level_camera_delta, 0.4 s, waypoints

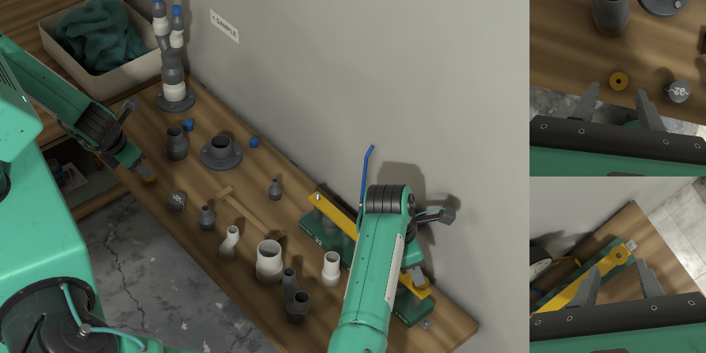R 270 1272 963, 33 94 7, 18 1 -98, 50. L -302 1365 1325, 31 91 28, 69 -1 -72, 50. Base. Camera 2190, -1 73 69, 100 1 0

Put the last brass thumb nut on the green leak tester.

R500500500500500500500 L516548511500500500500 B500500500
